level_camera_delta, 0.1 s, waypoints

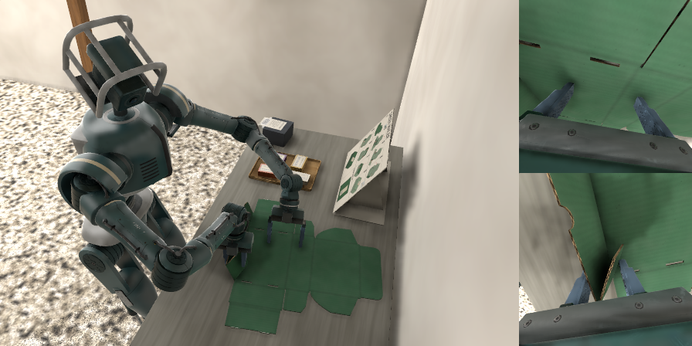R -55 1087 922, 0 100 0, 98 0 -17, 44. L 113 1118 1039, -8 86 -50, 99 0 -17, 100. Base. Camera 1136, 1 62 79, 100 -2 0

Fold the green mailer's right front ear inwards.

R509501500501500500482 L498509500501500500500 B499501501
